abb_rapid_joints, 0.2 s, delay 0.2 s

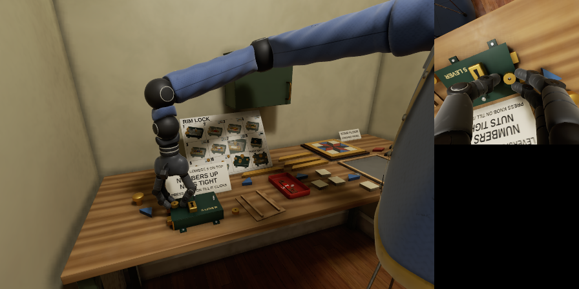R joints 86 13 -103 96 -77 -6 138, 704 81 63, 1 0 -100, 82 57 0, 25, tips 0 -24 176, 15 25 178, -15 21 178. Torso joints 723. Base. Camera 160 427 484, 66 -68 -34, -73 -68 -5
MoveAbsJ [86.4,12.8,-102.9,95.8,-77.0,-5.5,138.0], vmax, fine, tool0;
g_MoveTo 25.0;
Set_thumb [0.0,-24.2,176.0];
Set_index [15.2,25.4,178.0];
Set_middle [-15.2,21.1,177.8];
Set_torso [722.8];
Set_base [0.0,0.0,0.0];

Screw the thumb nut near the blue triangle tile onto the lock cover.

MoveAbsJ [89.8,11.8,-107.7,96.0,-72.7,-2.6,92.4], vmax, fine, tool0;
g_MoveTo 31.3;
Set_thumb [0.0,-27.1,176.2];
Set_index [15.2,26.6,178.0];
Set_middle [-15.2,25.8,177.7];
Set_base [0.0,0.1,0.0];
